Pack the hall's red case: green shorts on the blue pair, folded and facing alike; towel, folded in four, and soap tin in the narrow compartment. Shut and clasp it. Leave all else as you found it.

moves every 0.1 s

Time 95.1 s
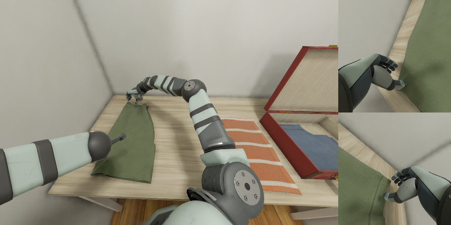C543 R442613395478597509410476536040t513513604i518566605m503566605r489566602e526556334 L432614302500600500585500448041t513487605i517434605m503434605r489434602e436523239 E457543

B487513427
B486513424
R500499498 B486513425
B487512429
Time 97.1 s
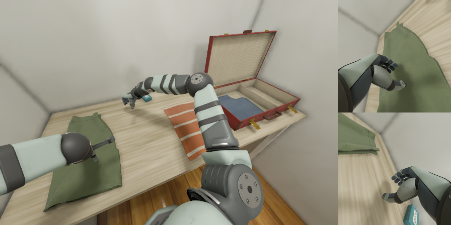C543 R439612383481598509415479549043t513511604i518567605m503567605r489568602e529549332 L423613302500600500579500439044t512488605i517432605m503433605r489432602e428523234 E457543

R492497451497515496500 L469498497500512500500
R493498453497515496500 L469497499500512500500
R492497452496515497500 L469497498500512500500
R492497451496514497500e476486487 L469497497500512500500
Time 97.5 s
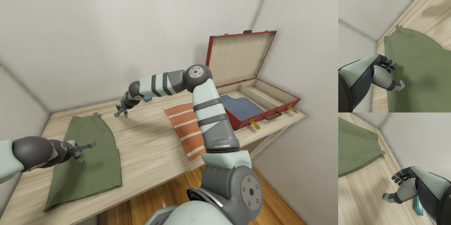C543 R436611361488599508429486569044t513511604i518567605m503567605r489568602e525540328 L409612301500600500565500424044t512489605i517432605m503433605r489432602e418524226 E457543

R492497451497515497500e472487485 L470497497500512500500
R492497452497515496500e467488482 L470497498500512500500
R491497452497515496500 L470497498500512500500
R492497453496515497500 L470497498500512500500
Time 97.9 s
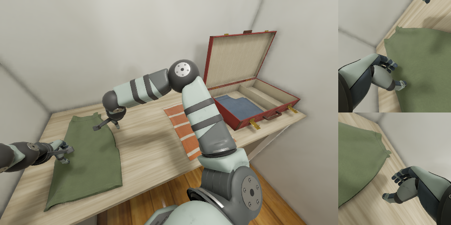C543 R432610342494600505444492583044t513511604i518567605m503567605r489568602e513535321 L396610301500600500551500414044t512489605i517432605m503433605r489432602e410527219 E457543

R492497452496515497500 L469497498501512500500
R493497453496515497500 L470497498501512500500
R493497452497516496500e463489460 L470497498500512500500
R494498456497515497500e467486454 L472497498500512500500
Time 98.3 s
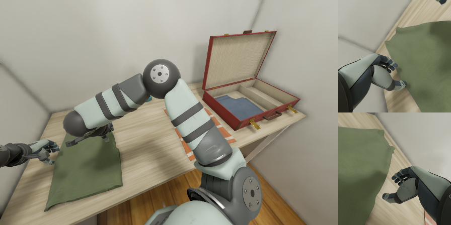C543 R429609322499600501464499593044t513511604i518567605m503567605r489568602e498530308 L383609301500600500536500407044t512489605i517432605m503433605r489432602e404531214 E457543

R496498472498509498500e480490467 L483497498500508500500
R500499489
L502499501
R502500502
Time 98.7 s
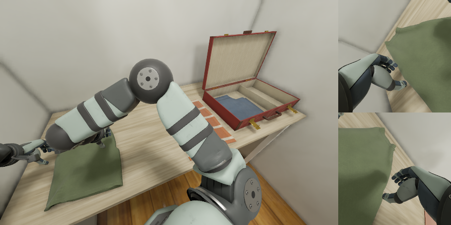C543 R429609317500600500469500595044t513511604i518567605m503567605r489568602e493527299 L380609301500600500531500405044t512489605i517432605m503433605r489432602e403532213 E457543

R501500500500500500500
hold
R501499499
R501499501 L502499501
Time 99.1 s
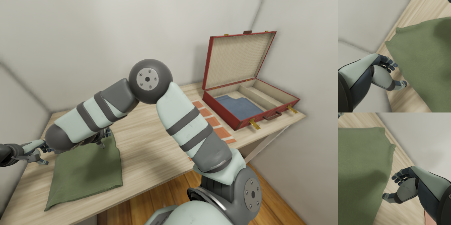C543 R429609317500600500469500595044t513511604i518567605m503567605r489568602e493527300 L380609301500600500531500405044t512489605i517432605m503433605r489432602e403532213 E457543

R502500502
L502499501
hold
hold
R501509502 L502508503
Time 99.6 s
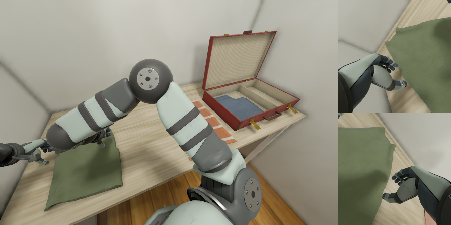C543 R429609318500600500469500595044t513511604i518567605m503567605r489568602e493528300 L381609301500600500531500405044t512489605i517432605m503433605r489432602e403532214 E457543

R500518505500499500500 L503518507500501500500
R500524508 L503524509
R500523508500498501500 L503523509500502500500
R501522507 L503522509
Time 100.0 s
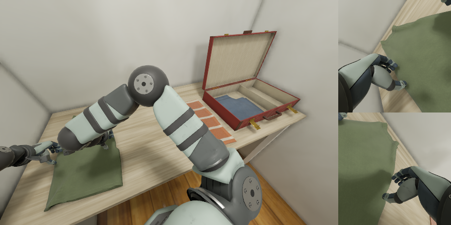C543 R428618320500600500467500594044t513511604i518567605m503567605r489568602e491532302 L381618305500600500529500404044t512489605i517432605m503433605r489432602e402537218 E457543

R501521506 L503521508500502500500
R501516504500499500500 L502516505
R501510501 L501510501
R501506499 L501506499
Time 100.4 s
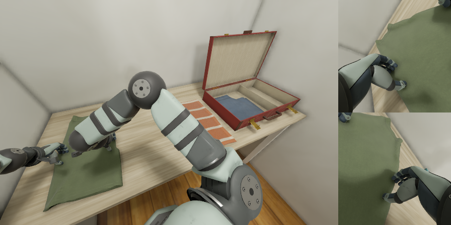C543 R428625322500600500466500594044t513511604i518567605m503567605r489568602e490536304 L382624307500600500528500404044t512489605i517432605m503433605r489432602e401541222 E457543

R501505499 L502505499
R501505500 L501506500
R501505500 L501506500
R501504500 L501505499m500499501
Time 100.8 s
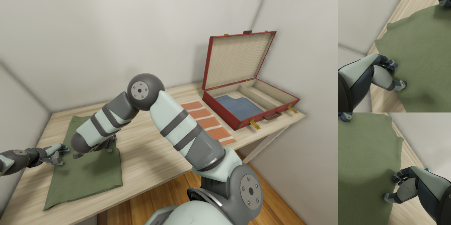C543 R428627322500600500466500594044t513511604i518567605m503568605r489568602e488537305 L382626307500600501528500404043t512489605i517433605m503434604r489432602e400542223 E457543

Lm500498501
hold
L501505499499500500500i501500500
Lm500497501
hold
Li500499500m500497502
L502503498t501501500m500496502
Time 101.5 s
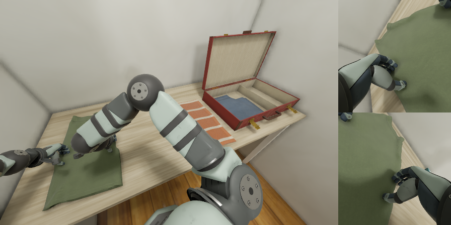C543 R428628322500600500466500594044t513511604i518567605m503568605r489568602e488538305 L381626308500600501528501404043t512489605i518433605m503434605r489432602e400542223 E457543

L502502498
L501502499
hold
Lm500496501
Lt500501499
L502501499
L502495499
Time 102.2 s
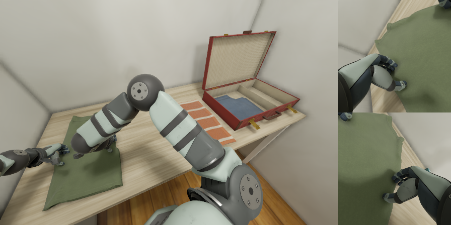C543 R428628322500600500466500594044t513511604i518567605m503568605r489568602e488537305 L382626307500600501528501404045t513489604i518432605m503433605r489432602e400542223 E457543

L501488499499500499500
R501501500 L501483500t500500501
R502501500 L501481500t500499501m500501500
R506501502m500501500 L504486501m500502499e501497499
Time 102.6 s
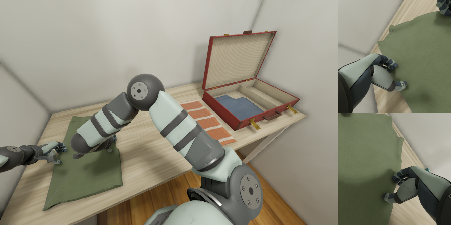C543 R428628322500600500466500594044t512511604i518567605m503567605r489568602e488537305 L382621307501600500528500404047t513490604i518432605m503429606r489432602e402539221 E457543

R511501504 L507492501m500503499
R514502505 L508496502
R515501505i500501501 L508495502
R515501506m500501501 L508495502
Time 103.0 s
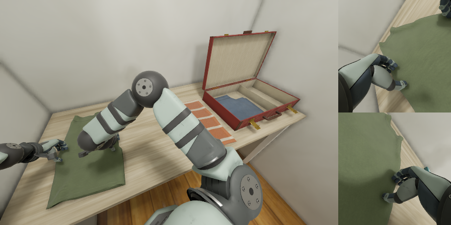C543 R432628324500600500466500594044t513511604i518568605m503568605r489568602e492536307 L384618308501600500528500404045t513489605i518432605m503432605r489432602e402538221 E457543

R514501506 L508495502
R514502506 L508495502
R515502505t499500500 L508495502
R515502505 L508495502
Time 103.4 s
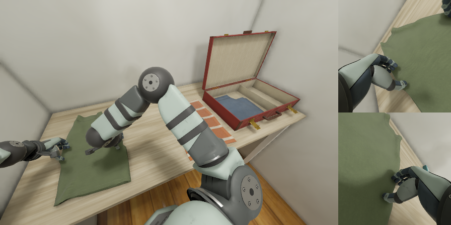C543 R437628326499600500465499594044t514511604i518568606m503568606r489568602e495535310 L387616308501600500528500404045t513489605i518432605m503432605r489432602e404536221 E457543

R515502505t498499500i499501499m500499499 L509495502
R515502506e510502510 L508495502
R514502506m500499500 L507496501
R510501504 L505497501
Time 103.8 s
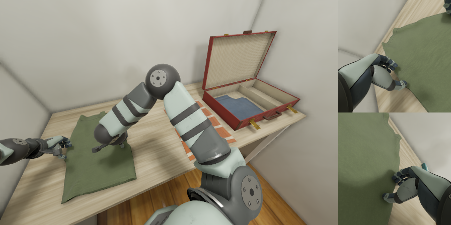C543 R442628328500600500466500594044t513511604i518568605m504568605r489568602e499534313 L390615309501600500528499404045t513489605i518432605m503432605r489432602e405535222 E457543

Ri499500500
hold
hold
hold
Rt498500500 L499508500500499500500
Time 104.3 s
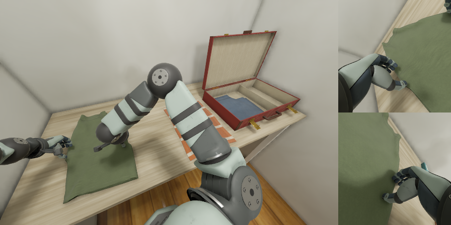C543 R443627329500600500466500594044t513511604i517568605m504568605r489568602e500534313 L390614309501600500528499404045t513489605i518432605m503432605r489432602e405535222 E457543

L497518500500498501500
L495523501500498501500
Ri501500500 L495522501500498500500
L497516500
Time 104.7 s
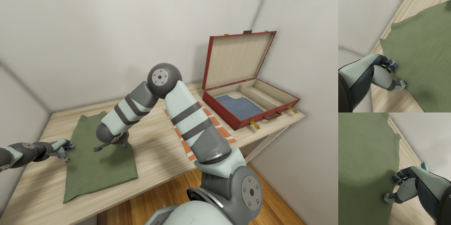C543 R443627329500600500466500594044t512511604i517568605m504567606r489568602e500534313 L388623310500600500530499405045t513489605i518432605m503432605r489432602e403539224 E457543

Rm499500499 L500509500
R502501499 L501505500
L501504500
L501505499
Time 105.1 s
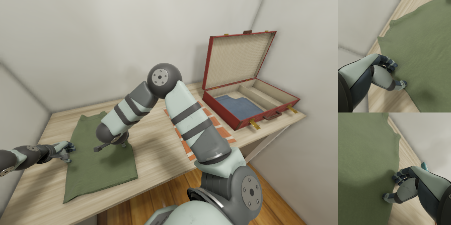C543 R443627329500600500466500594044t513511604i518568605m503567605r489568602e500534313 L388626310500600500531500405045t513489605i518432605m503432605r489432602e403541225 E457543

Ri500500501m501500501 L501505499
L501504499
Ri500499501
hold
Lt499500500m500499501
hold
Ri499499499 Lm500498501
L501503499499500500500
Rt500503500i500496499m500497499r500497500 Lt500497500i500503500m500502501r500503500
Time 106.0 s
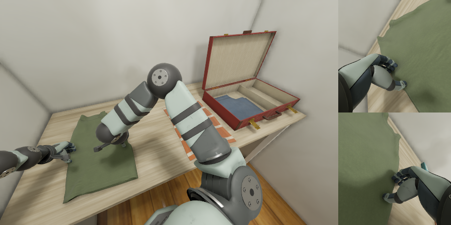C543 R443627329500600500466500594044t512511604i518568605m504567605r489568602e499534313 L388627310500600500531500405044t513489605i518432605m503433605r489432602e402541226 E457543

Rt500505500i500495500m500495500r500495500 Lt500495500i500505500m500504501r500505500
Rm500495500 Lm500504500r500505500
Rt500505500i500495500m500495500r500495500 Lt500495500i500505500m500505500r500505500
Ri500495500m500495500r500495500 Lt500495500i500505500m500505500r500506500
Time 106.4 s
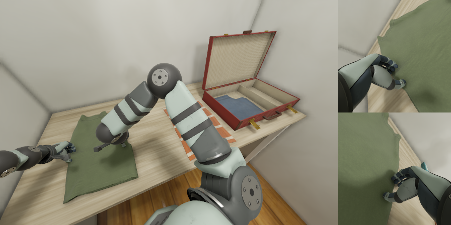C543 R443627329500600500466500594038t513513605i518565605m504563605r489563602e500534313 L388627310500600500531500405037t513485605i518437605m503436605r489437602e402541226 E457543

Rt500505500i500495500m500495500r500495500 Li500505500
Rt500505500i500494500m500495500r500495500 Lt500495500i500505500m500504501r500506500
Rt500505500i500494500m500495500r500495500 Lt500495500i500505500m500504501r500506500
Rt500506500i500494500m500495500r500495500 Lt500494500i500505500m500505500r500506500
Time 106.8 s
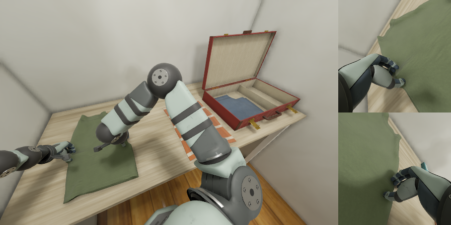C543 R443627329500600500466500594031t513516605i518561606m504557605r489557602e500534313 L388627310500600500531500405029t513482605i518441605m503440605r489444602e402541226 E457543

Rt500506500i499493500m500495500r500495500 Lt500494500i500506500m500505500r500506500
Rt500507500i499493500m500495500r500495500 Lt500493500i500506500m500506500r500506500
Rt500507499i500492499m500495499r500495500 Lt500493499i500506500r500506500
Rt500508499i500491499m500494500r500495500 Lt500492499i500506500m500506500r500506500
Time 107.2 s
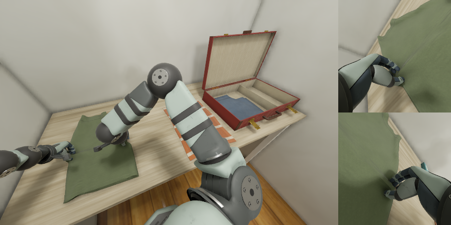C543 R442627329500600500466500594021t513520605i518556606m504551605r489551602e500534313 L388626310500600500531500405020t513477605i518447606m503444606r489451603e402541226 E457543

Rt500508499i500491499m500495500r500495500 Lt500492499i500507499m500506499r500506500
Rm500495500r500495500 Li500507499m500506499r500506500
Rt499507500i500492500m500494500r500495500 Lt500498499i500507499m500506499r500506499
Rt499502499i500492499r500495500 Li500507500m500505500r500506499
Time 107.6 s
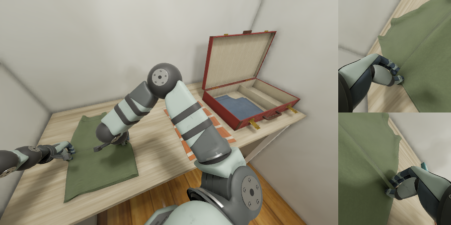C543 R442627329500600500466500594013t513523605i518550606m504547606r489545602e499534313 L388626310500600500531500405013t513475605i518451606m503449605r489458603e402541226 E457543

Ri500491498m500493499r500495500 Li500503499m500505500
Ri499490498m500498499r500495500 Lm500505500
Rr500496500 Lm500505500
Rt501517496i499491496m500495497
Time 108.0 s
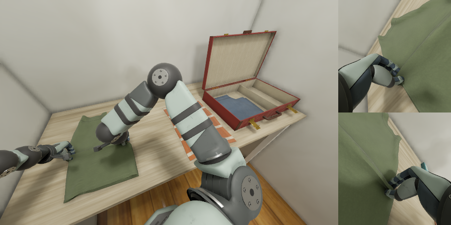C543 R443627329500600500466500594011t513521605i518544606m503545606r489539602e500534313 L388626310500600500531500405012t513477605i518453606m503453606r489462602e403541226 E457543

Rt503531488i498484492m501490495 Lt501484496i499510497m501504498r500497500
Rt505541479i497477487m501486493 Lt503470487i498518492m501508495
Lt505460478i498524487m501512493r500498500
Ri497476487 Lt505462478
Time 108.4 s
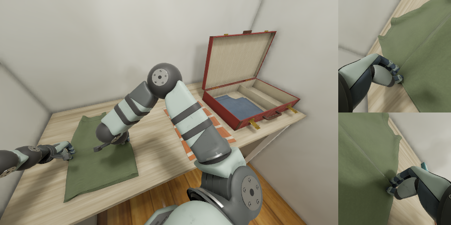C543 R443627329500600500466500594003t514529604i518545606m504544606r489538602e499534313 L388626310500600500531500405006t514472604i518455605m504454605r489460602e402541226 E457543

Rt504535480i497475487m501486492
Rt504536480i497474486m501485492 Lt505463479i498524488r500501500
Lm501513494r500502500
Ri497473486m502484492 Li498525487
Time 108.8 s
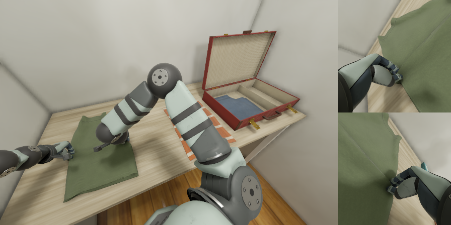C543 R442627329500600500466500594003t515529604i518545606m504544606r489538602e499534313 L388626310500600500531500405005t513471604i518455606m505453605r489461602e402541226 E457543

Rt504536479i497473485 Lt505462478i498526486m500514493
Rm501483491
Rt504538478i496473485
hold
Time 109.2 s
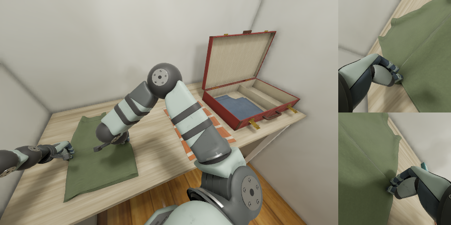C543 R442627329500600500466500594002t514529604i518544606m503543607r489538602e499534313 L388626310500600500531500405003t513472604i517456606m501456604r489462602e402541226 E457543

Lt505461477m503512494
hold
Rm502483491
Li497526486
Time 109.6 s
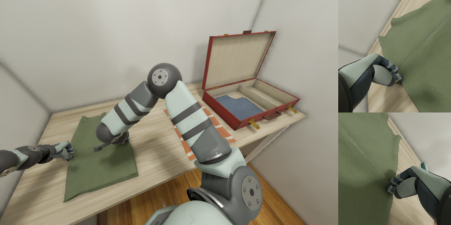C543 R442627329500600500466500594002t515529604i519544606m503543607r489538602e499534313 L388626310500600500531500405003t513472604i518456606m504456605r489462602e402541226 E457543

hold
hold
Ri495472484 Lt505460477
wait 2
Lm500513493
Li496526485
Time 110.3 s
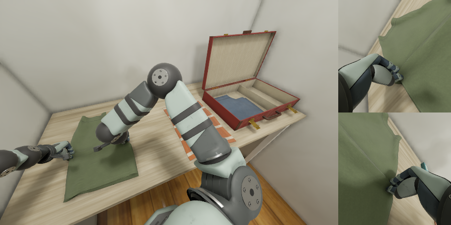C543 R442627329500600500466500594002t515529604i519544606m502542607r489538602e499534313 L388626310500600500531500405003t514472605i518457606m505456605r489462602e402541226 E457543

hold
hold
R501497499 L501499498m499513493
R501491499499500499500 L501494498
R501486500 L501489498
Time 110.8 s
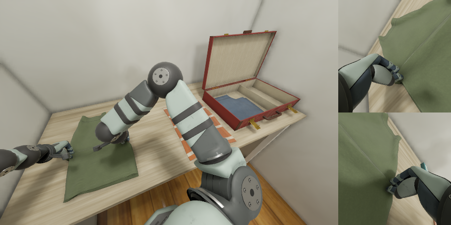C543 R443626329500600500466500594002t515529604i519544606m502543607r489538602e500533312 L388625310500600500531500405002t514471605i518456606m504457605r489462602e403540225 E457543

R501483499m503483490 L501485498t505460476
R501479499 L501480498
R501476500 L501476499
R501473501 L502473500
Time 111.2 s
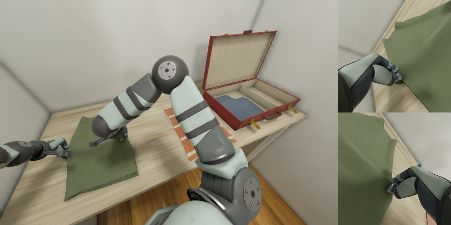C543 R443618329501600499466501594002t515529604i519544606m502542607r489538602e504529311 L388618309500600499531499405002t514471605i518457606m503458605r489462602e405536223 E457543

R500473500 L502473499500499500500
R500473500 L502473499
R500475500 L502475499
R501484500 L501484499
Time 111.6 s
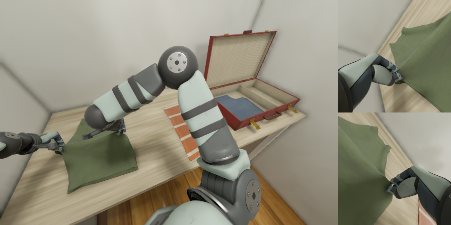C543 R442607329501600499466501594002t515529604i519544606m502542607r489538602e508523308 L388607309500600499532499405002t514471605i518457606m503458605r489462602e407531221 E457543

hold
hold
hold
R501499499 L501499499
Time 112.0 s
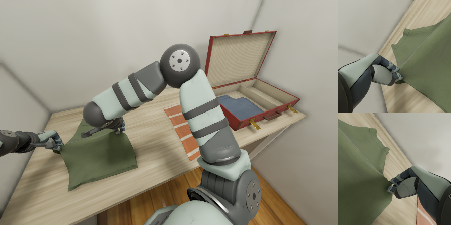C543 R443606329501600499466501594002t515529604i519544606m502542607r489538602e508523308 L388606309500600499532499405002t514471605i518457606m503458605r489462602e408530220 E457543

hold
R501497499 L501497499
R501493499e500496503 L501493499e497498501
R501486499e499489504 L501485500e497490501
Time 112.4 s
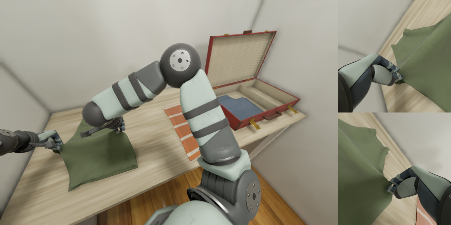C543 R443605329501600499466501594002t515529604i519544606m502542607r489538602e509523308 L388605309500600499532499405002t514471605i518457606m503458605r489462602e407530220 E457543

R501479500e500481503 L501478500e498482502
R501473499e501477500 L501473499e501478502
R501472499e501477499 L501473499e501478501
R501476499e500479500 L501476499e500480502
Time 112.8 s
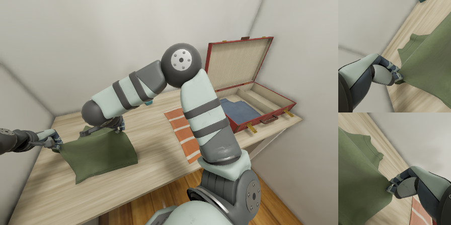C543 R443604329501600499466501594002t515529604i519544606m502542607r489538602e509523308 L389604309500600499532499405002t514471605i518456606m503458605r489462602e407530220 E457543

R501479500e499480501 L501478499e500481502
R501479500e499481501 L500479499e500481502
R501478499e499481501 L500478499e500481502
R501479499e499480501 L501479499e500481502
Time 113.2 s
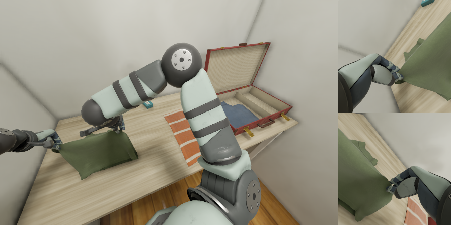C543 R443604329501600499466501594002t515529604i519544606m502542607r489538602e509523308 L388604309500600499532499405002t514471605i518456606m503458605r489462602e408530220 E457543

R501479499e499480501 L501478499e500481502
R501479499e499480501 L501479499e500481503
R501478499e499480501 L501478500e500481503
R501480499e499480502 L501480499e499481503
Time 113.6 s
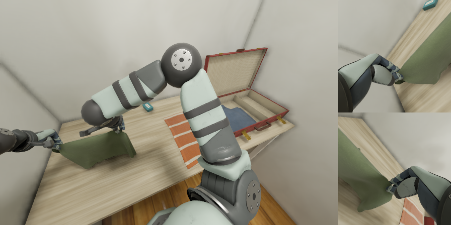C543 R443604329501600499466501594002t515529604i519544606m502542607r489538602e509523308 L388604309500600499532499405002t514471605i518457606m503458605r489462602e408530220 E457543

R501484499e497482503 L501484499e498483503
R501491499e497490503 L501491499e498491503
R501497500e498497502 Le499498503
hold
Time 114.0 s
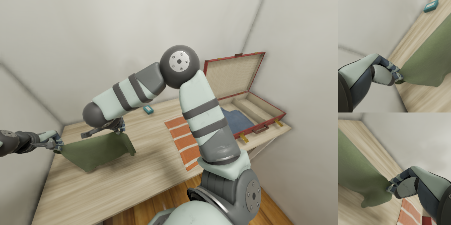C543 R443606329501600499466501594002t515529604i519544606m502542607r489538602e508524308 L388606309500600499532499405002t514471605i518457606m503458605r489462602e407531220 E457543

hold
hold
hold
hold
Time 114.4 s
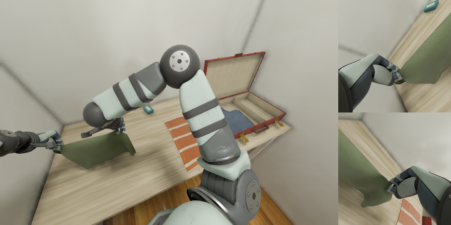C543 R443606329501600499466501594002t515529604i519544606m502542607r489538602e508523308 L388606309500600499532499405002t514471605i518457606m503458605r489462602e407531220 E457543

L501499499
R501496499 L501496499
R501486499 L501486499
R501475500500499501500 L501475500
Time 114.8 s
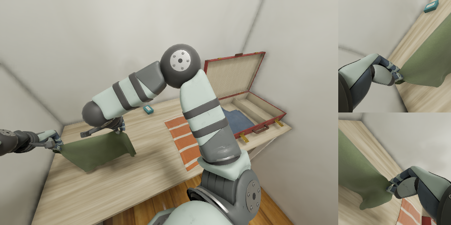C543 R443604329501600499466501594002t515529604i519544606m502542607r489538602e509523307 L389604309500600499532499405002t514471605i518457606m503458605r489462602e408530219 E457543

R502469500 L502469500
R502469500 L502469500
R501470500501500500500 L501469500501501500500
R500471501501499501500 L501470500501500500500
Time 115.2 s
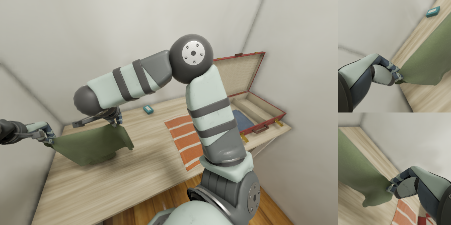C543 R442592329500600500465500594002t515529604i519544606m502542607r489538602e513518304 L388592310500600500531500405002t514471605i518456606m503458605r489462602e410526218 E457543

R500475504502496501500 L504474498502496500500
R501478508502493502500 L509478496502492501500
R502481510502492502500 L511481495502490502500
R502481511503491502500 L511480495503490502500
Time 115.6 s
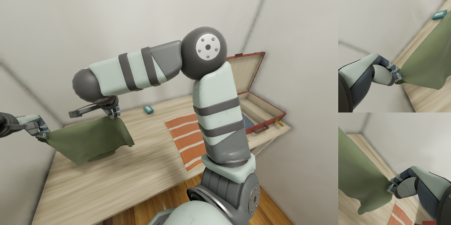C543 R442583332498600502459498591002t515529604i519544606m502542607r489538602e519516304 L390584309499600502538502407002t514471604i518456606m503458605r489462602e415521216 E457543

R501481511503491502500 L511480495503490502500
R500480510503491502500 L510480494503490502500
R500480509503491502500 L510481495503490502500
R500481510503491502500 L510481495503490502500m501512493
